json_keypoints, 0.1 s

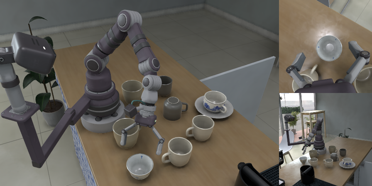R 227 -201 116, 0 -51 -86, -100 -1 0, 92. Camera 395 -651 654, -29 76 -58, 94 35 -1
{"arm": {"points": [226.6, -139.7, 219.4, 283.0, -200.1, 116.0, 171.2, -201.1, 116.0]}}

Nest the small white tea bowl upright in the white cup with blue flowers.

{"arm": {"points": [225.4, -141.7, 184.6, 281.5, -202.1, 81.0, 169.7, -202.4, 81.0]}}
